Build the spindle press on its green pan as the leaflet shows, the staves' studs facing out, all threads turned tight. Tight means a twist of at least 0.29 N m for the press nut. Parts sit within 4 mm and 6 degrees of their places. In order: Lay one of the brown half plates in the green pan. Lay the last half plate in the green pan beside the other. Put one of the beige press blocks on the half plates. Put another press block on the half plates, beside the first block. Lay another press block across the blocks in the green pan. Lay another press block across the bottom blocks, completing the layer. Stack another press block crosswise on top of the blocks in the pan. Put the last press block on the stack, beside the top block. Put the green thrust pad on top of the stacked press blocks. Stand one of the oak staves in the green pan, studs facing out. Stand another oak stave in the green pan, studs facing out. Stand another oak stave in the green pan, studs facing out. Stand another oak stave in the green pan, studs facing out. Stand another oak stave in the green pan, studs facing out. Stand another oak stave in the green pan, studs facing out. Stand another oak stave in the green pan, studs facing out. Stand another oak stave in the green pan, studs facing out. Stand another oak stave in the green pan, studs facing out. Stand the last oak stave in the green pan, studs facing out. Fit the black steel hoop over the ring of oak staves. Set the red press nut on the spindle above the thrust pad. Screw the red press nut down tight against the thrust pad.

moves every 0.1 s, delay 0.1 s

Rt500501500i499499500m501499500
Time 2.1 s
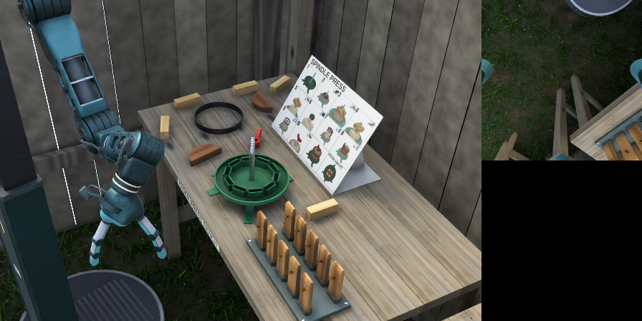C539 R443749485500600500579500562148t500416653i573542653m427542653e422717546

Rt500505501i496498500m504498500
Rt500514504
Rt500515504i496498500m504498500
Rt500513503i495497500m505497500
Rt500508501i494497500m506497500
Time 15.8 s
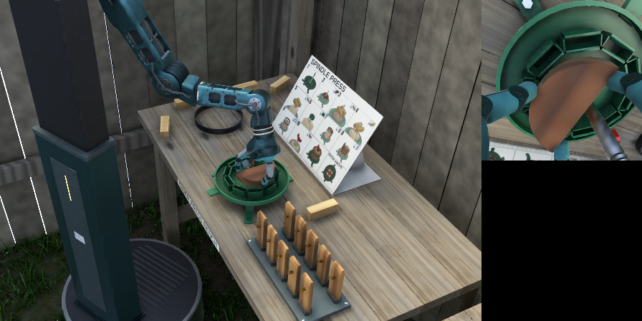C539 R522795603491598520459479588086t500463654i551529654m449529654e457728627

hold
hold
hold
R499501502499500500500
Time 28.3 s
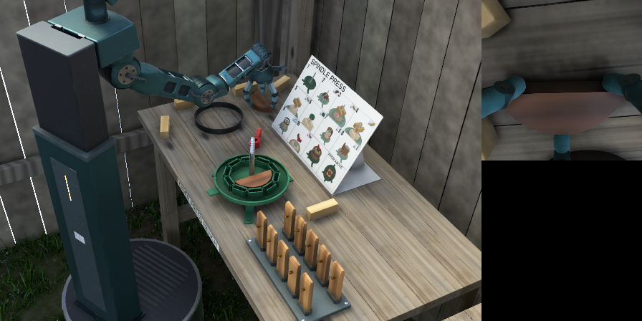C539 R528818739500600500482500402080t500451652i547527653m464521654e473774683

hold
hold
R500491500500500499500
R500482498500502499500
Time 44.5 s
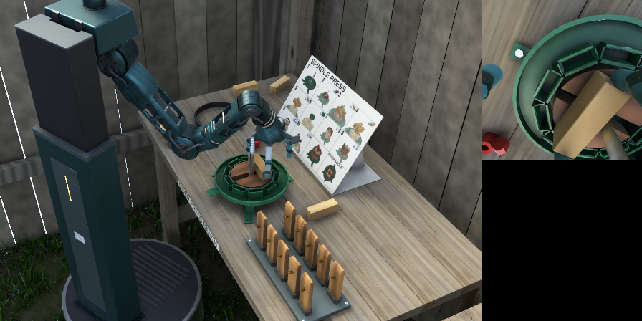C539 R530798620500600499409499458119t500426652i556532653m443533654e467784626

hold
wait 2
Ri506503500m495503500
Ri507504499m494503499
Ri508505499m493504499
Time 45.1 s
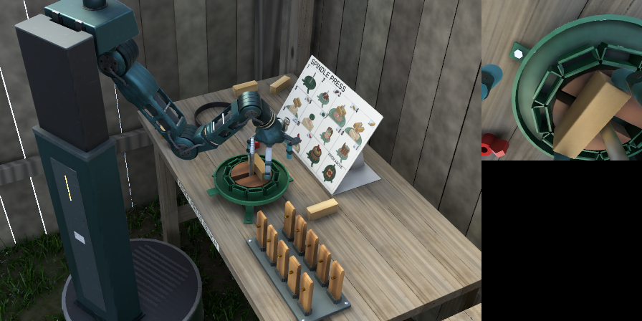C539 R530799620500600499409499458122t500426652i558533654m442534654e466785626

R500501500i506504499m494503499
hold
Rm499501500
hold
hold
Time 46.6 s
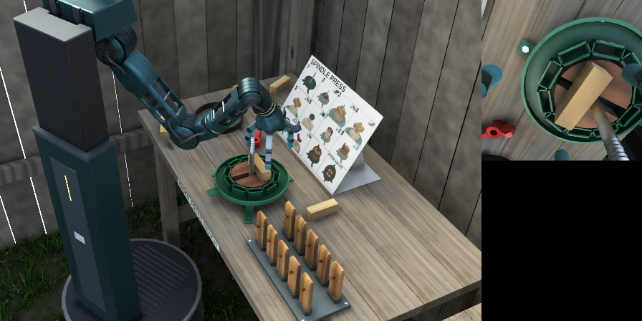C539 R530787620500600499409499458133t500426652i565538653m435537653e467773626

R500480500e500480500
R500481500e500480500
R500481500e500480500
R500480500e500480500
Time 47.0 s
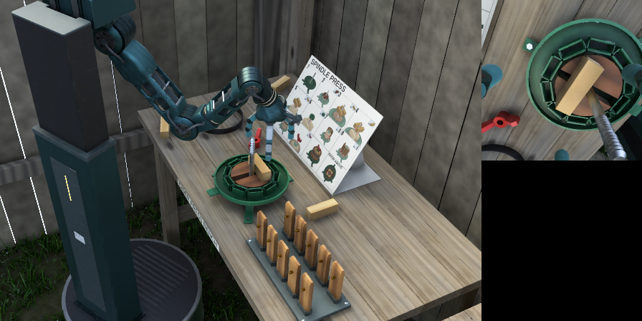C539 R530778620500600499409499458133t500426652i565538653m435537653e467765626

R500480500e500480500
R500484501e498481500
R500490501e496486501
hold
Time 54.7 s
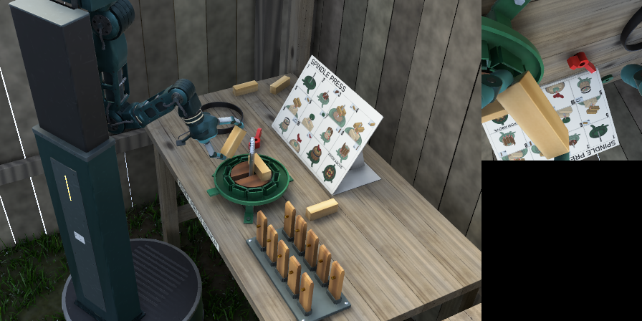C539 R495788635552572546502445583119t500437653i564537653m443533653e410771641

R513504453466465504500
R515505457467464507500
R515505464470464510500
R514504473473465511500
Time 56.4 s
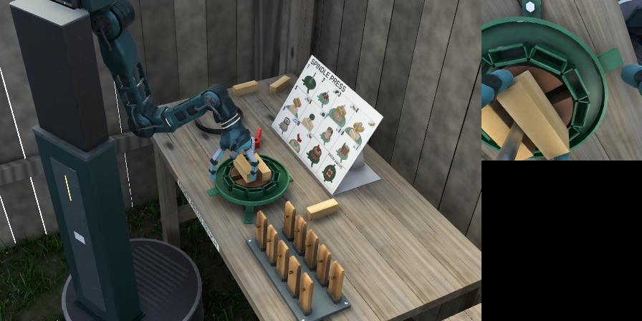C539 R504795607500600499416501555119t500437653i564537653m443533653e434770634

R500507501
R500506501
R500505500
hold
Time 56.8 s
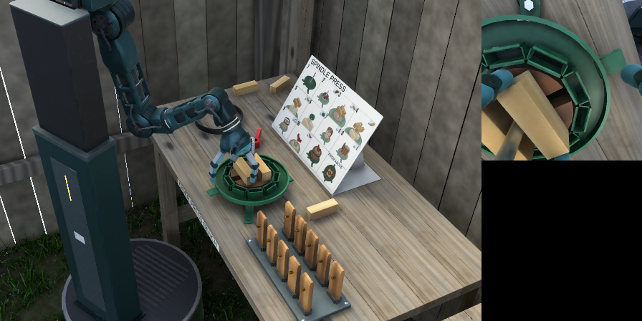C539 R504798607500600499416500554119t500437653i564537653m443533653e432770635

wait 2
Rt500496500m495503500
Rm494503499
Rt500496500m493504499
Rt500496500m494503499
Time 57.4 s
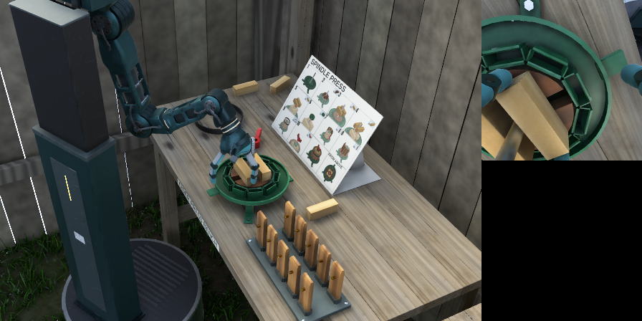C539 R504799607500600499416501554123t500434653i564537653m440535653e432770635

Rt500496500m497502500
Rt500495500
Rt500495500
Rt500496500
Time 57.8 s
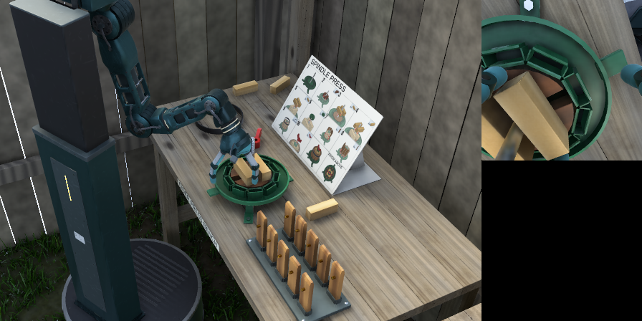C539 R504799607500600499416501554130t500430653i564537653m435538653e432770635

hold
Rm501500500
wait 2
R500486500499500499500
R501469500499500496500
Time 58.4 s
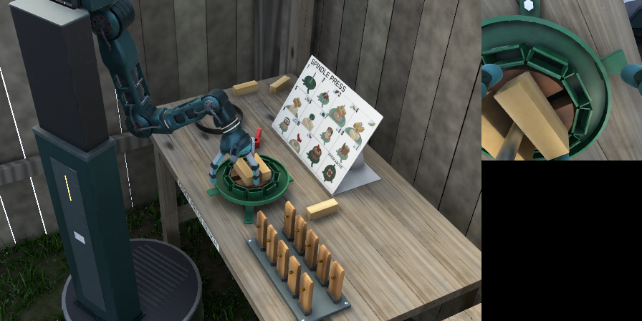C539 R504799607500600499416501554132t500425653i564537653m435537653e432770635

R505451499497500488500
R509441497494501481500
R510437496493500479500
R509441497494500480500
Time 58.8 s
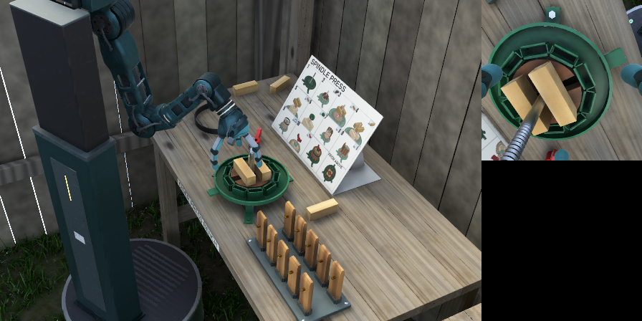C539 R506780606517598494418517554132t500425653i564537653m435537653e434769634

R507455498495500484500
R505469498496500488500
R503484499
hold
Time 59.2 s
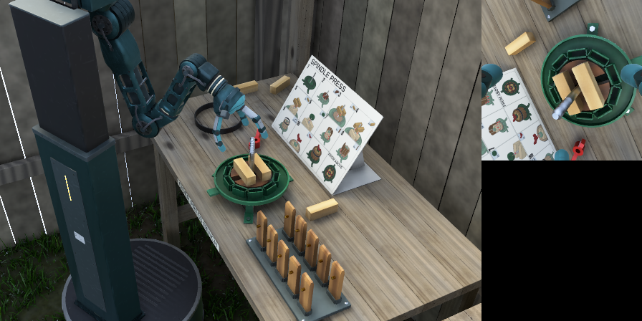C539 R510760605540591487425541551132t500425653i564537653m435537653e437769633

R500500500500500500500
hold
R500500500
B500500494
B500500483
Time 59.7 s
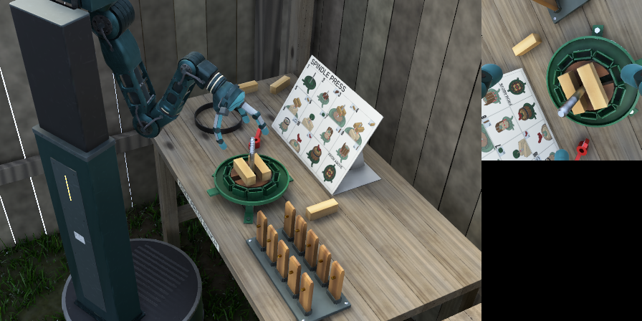C539 R510758604541590486425542551132t500425653i564537653m435537653e438769633

B500500470
B500500459
R500500499 B500500449
B500500440
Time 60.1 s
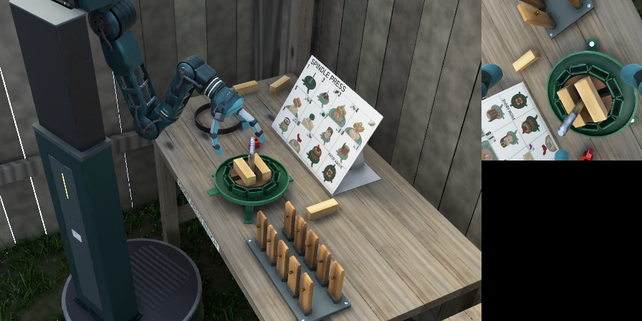C539 R508758595540590482430542558132t500425653i564537653m435537653e438769630

B500500432
B500500426
B500500423
R499500499 B500500422
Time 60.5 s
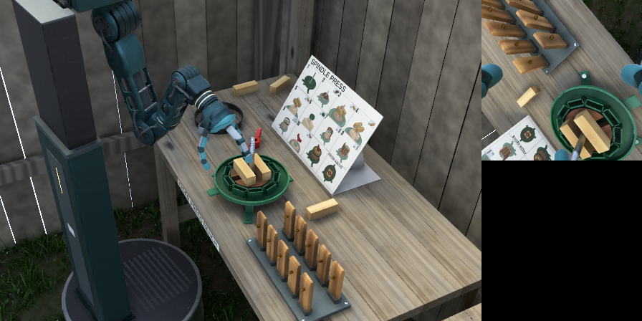C539 R500758574535590475444542571132t500425653i564537653m435537653e439769623

B500500421
R500500500 B500500423
B500500427
B500500434
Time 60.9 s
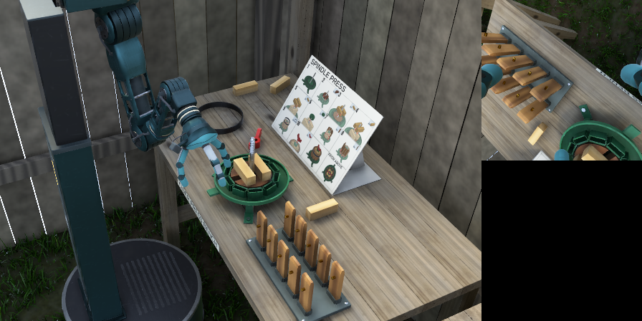C539 R486759553528590467462542582132t500425653i564537653m435537653e438769615

B500500441
B500500450
B500500460
B500500472
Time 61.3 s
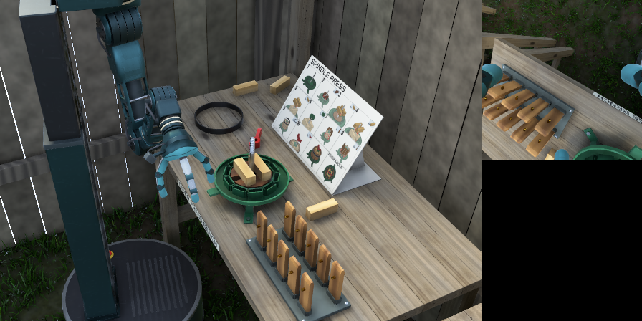C539 R473759541523590463476542588132t500425653i564537653m435537653e436769610

R501500501 B500500484
B502500495
B511500500
R501500501 B526500501
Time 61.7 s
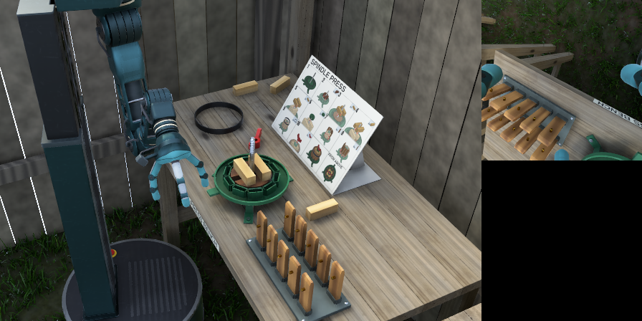C539 R470758538521590462480542589132t500425653i564537653m435537653e436769608

B540500500
B551500500
B558500500
B560500500
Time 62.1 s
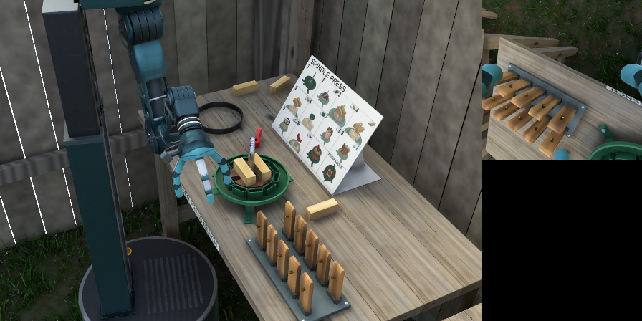C539 R488759541521590462480542588132t500425653i564537653m435537653e451769611

B557500500
B551500500
B540500500
B527500500
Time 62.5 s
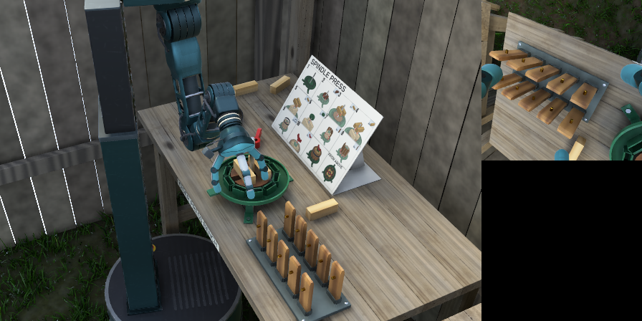C539 R511759546521590462480542588132t500425653i564537653m435537653e475769615

B512500500
B502500506
B498500519
B499500535
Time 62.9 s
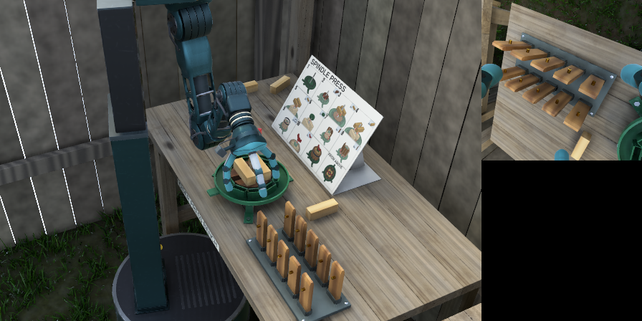C539 R517759547521590462479542588132t500425653i564537653m435537653e482769616

R502500501 B500500548
B501500559
B501500567
B500500572
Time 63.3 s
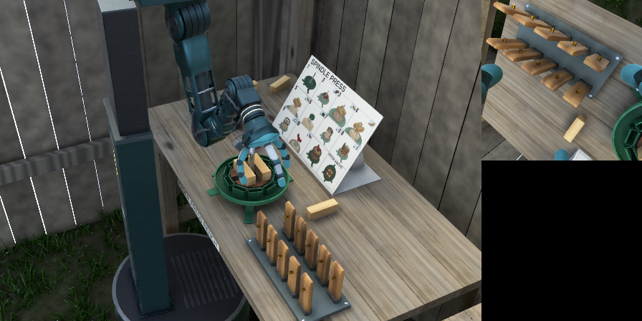C539 R529759558527590466466542584132t500425653i564537653m435537653e483769621

R498499501 B499500574
B500500573
B500500569
R502501500 B500500561
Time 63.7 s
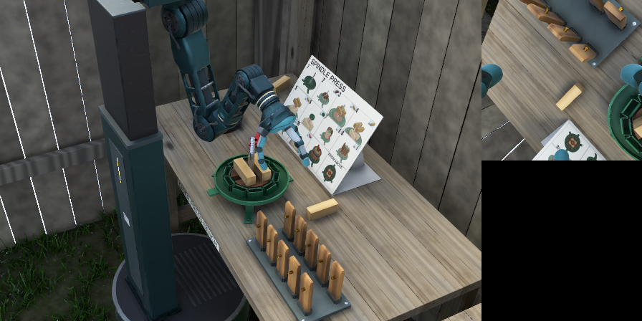C539 R542758577534590472449542575132t500425653i564537653m435537653e485769628

B500500550
R499500499 B500500537
B500500523
hold
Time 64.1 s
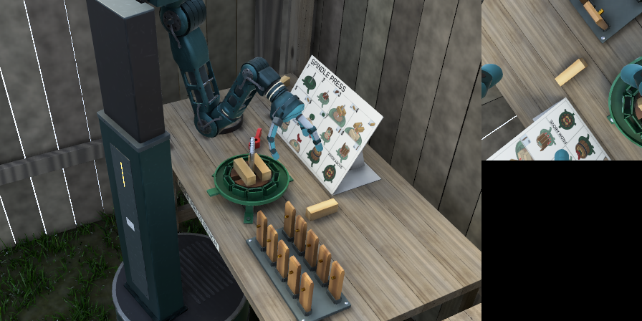C539 R549759590537590477439542567132t500425653i564537653m435537653e485769633

R500500499
hold
hold
hold
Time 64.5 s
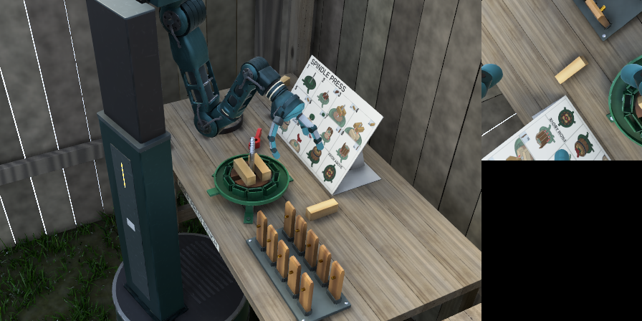C539 R550759590537590478438542566132t500425653i564537653m435537653e485769634

hold
R500502500
R500509500e500509500
R500517500e500518500
R500524500e498523501
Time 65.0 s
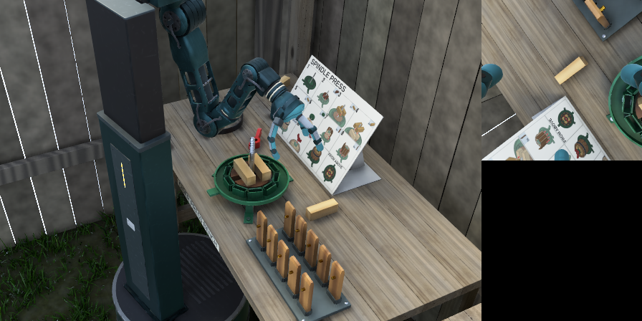C539 R550760590537590478438542566132t500425653i564537653m435537653e485770634

R500525500e496523502
R500524500e498522501
R500522500e500521500
R500521500e500521500
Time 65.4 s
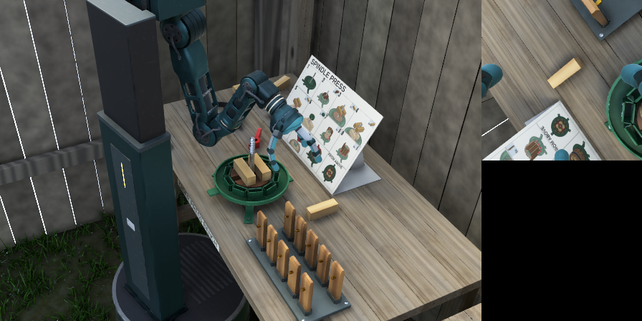C539 R550771590537590478438542567132t500425653i564537653m435537653e484780634

R500519500e502520499
R500512500e506518496
hold
R500500500
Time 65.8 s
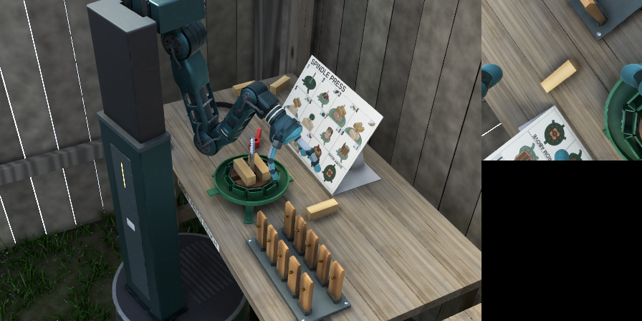C539 R550779590537590478438542566132t500425653i564537653m435537653e485788634

hold
hold
hold
R503504513509505498500
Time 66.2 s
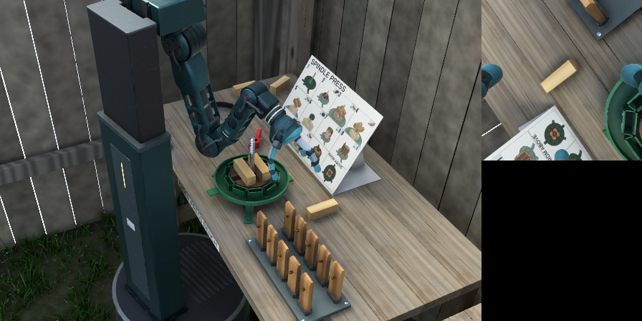C539 R550778590537590478438542566132t500425653i564537653m435537653e485789634

R506508528520511496500
R509511543529518493500
R510514555535523491500
R510515560538526491500
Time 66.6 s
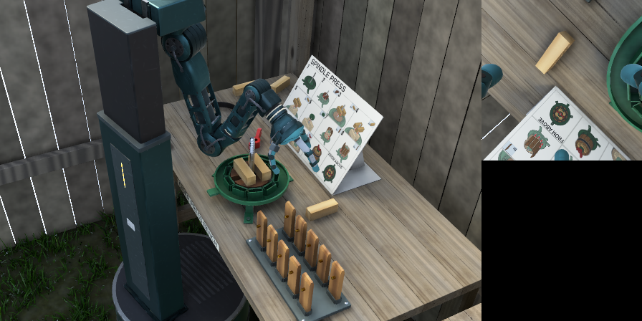C539 R552781601541591495452526584132t500425653i564537653m435537653e487788635

R509515561538527491500
R508514559535527491500
R506513557532526492500
R504511556531525492500
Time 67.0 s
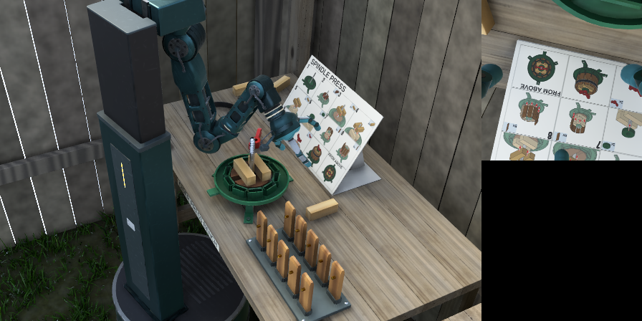C539 R556788628556579523489480597132t500425653i564537653m435537653e481790641

R503509555530524492500
R500506553528522493500
R497505551527521495500
R494503549527520496500
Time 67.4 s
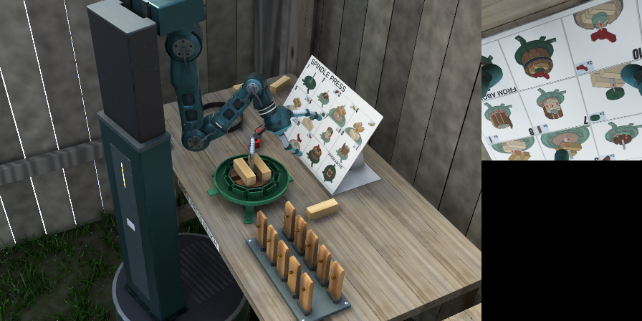C539 R558791652574560530517441579132t500425653i564537653m435537653e470791645

R491503548528520497500
R488502547528519499500
R487501547527519502500
R487500549527519504500
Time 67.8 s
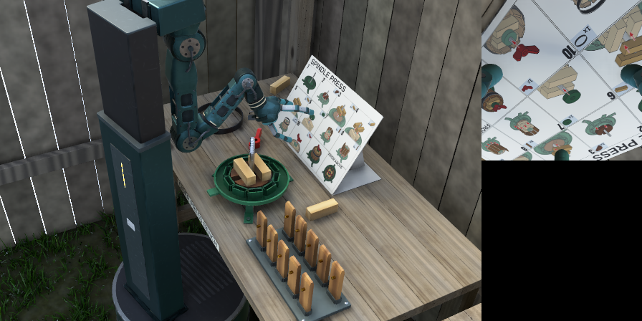C539 R554792672585546526533415542132t500425653i564537653m435537653e463791643

R486500551528520506500
R486499554527521509500
R488500558526522512500
R491502564525524514500
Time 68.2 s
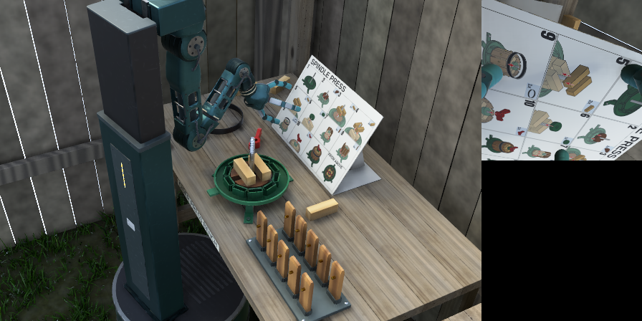C539 R548792693588545516546412495132t500425653i564537653m435537653e468791646

R494504567523527516500
R498505566519529517500
R502507564516530517500
R505508558513530515500
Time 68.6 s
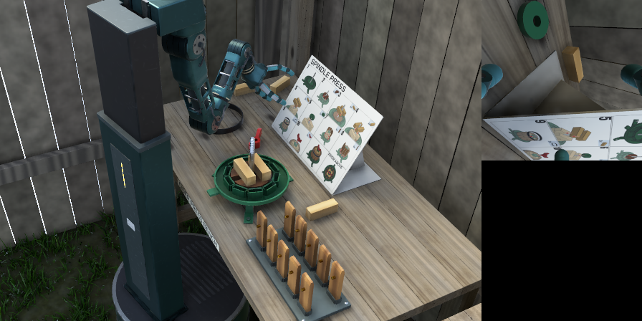C539 R544795719579561499552431449132t500425653i564537653m435537653e480788666

R506507552511529513500
R508506547511528511500
R508506544511527510500
R509506542511527509500
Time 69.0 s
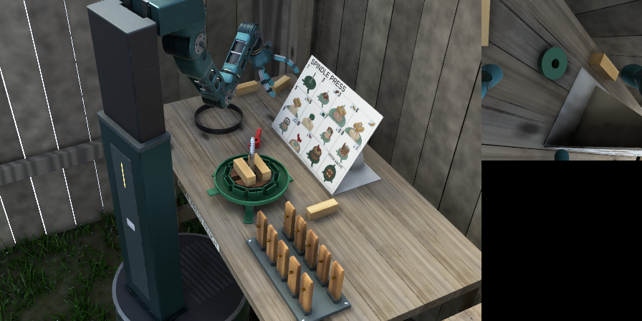C539 R546799741561577479534451420132t500425653i564537653m435537653e489776687

R509505540511527507500
R509505539512526506500
R509506537513524504500
R508506532513520502500
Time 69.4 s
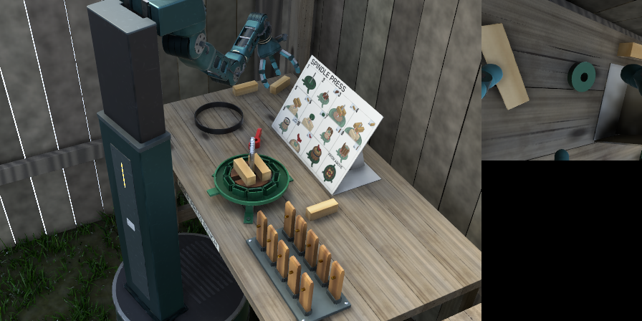C539 R548802758541586470503466406132t500425653i564537653m435537653e496763702

R507504525511515501500
R505502515507509501500
hold
hold
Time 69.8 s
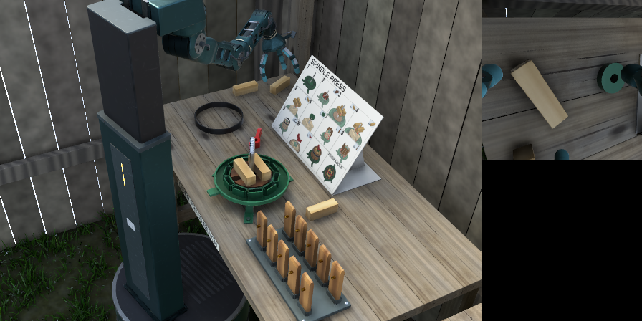C539 R549804768531591473482478404132t500425653i564537653m435537653e498754708

hold
R505507497501500499500
R509515494
R509519492
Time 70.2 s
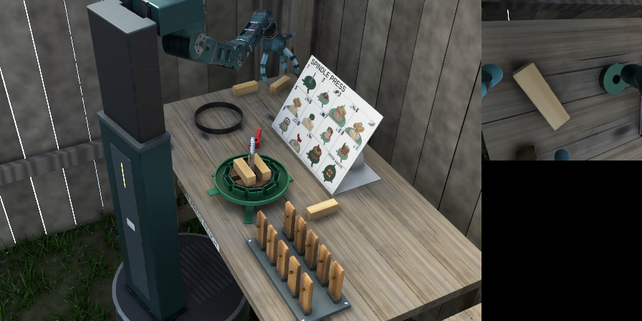C539 R550805768531591475481480404132t500425653i564537653m435537653e499754707

R508518494
R506515495
R504511497
R502506498
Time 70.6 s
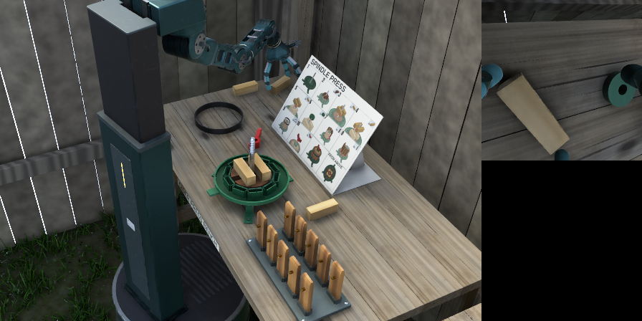C539 R554813765532591475481480404132t500425653i564537653m435537653e500756705

hold
R500500500
hold
Rt500505501m505497501
Rt500505500m510494502
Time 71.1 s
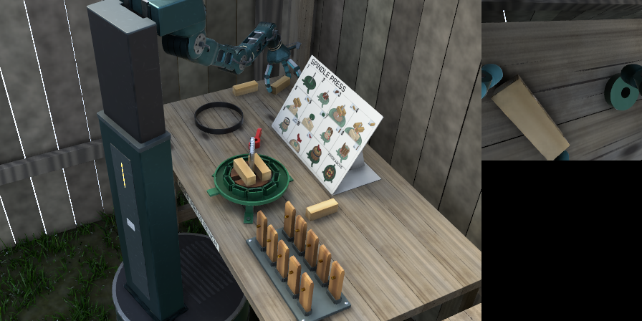C539 R554814765532591475481480404132t500426653i564537653m435537653e500756705

hold
Rt500503500m508496501
Rt500504500m506497500
Rt500504500
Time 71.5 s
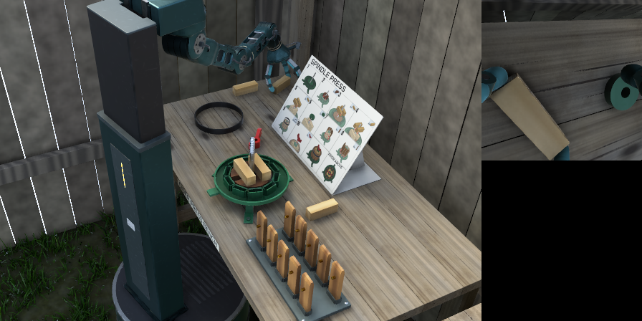C539 R554814765532591475481480404121t500431653i564537653m445532654e500756705

R500500500500500499500m505497500
Rt500504500m506496500
Rt500505500
Rt500506500
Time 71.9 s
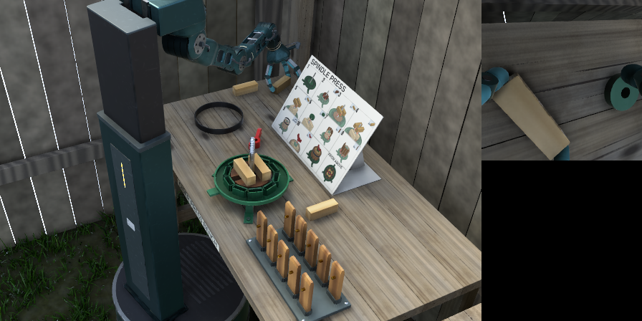C539 R554814765532591475481480404120t500432653i564537653m446531654e500756705

Rt500507500
Rt500508500
hold
hold
